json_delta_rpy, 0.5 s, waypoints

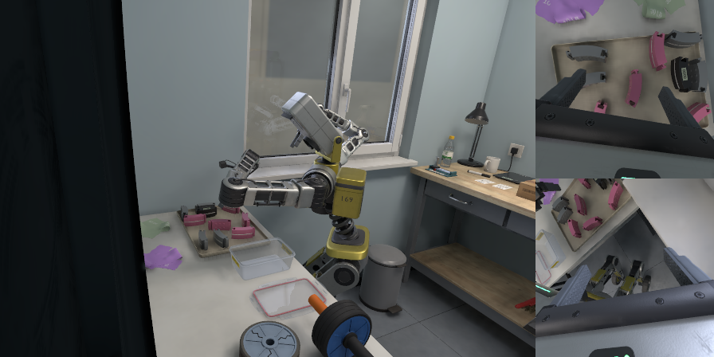R 240 -267 329, 38 40 -83, 37 -89 -26, 110. L 429 174 165, 48 22 -85, 41 -91 0, 110. Base. Camera -124 1368 705, 27 -91 -32, -95 -31 6

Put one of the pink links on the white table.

{"right": {"position": {"x": -0.1, "y": 0.0, "z": 0.1}}, "left": {"position": {"x": 131.9, "y": -39.2, "z": -71.2}, "rotation": {"roll": -0.1, "pitch": -0.1, "yaw": 24.6}, "grip": 0.42}, "base": {"forward": -0.2, "left": 0.0, "turn_left": 0.0}}
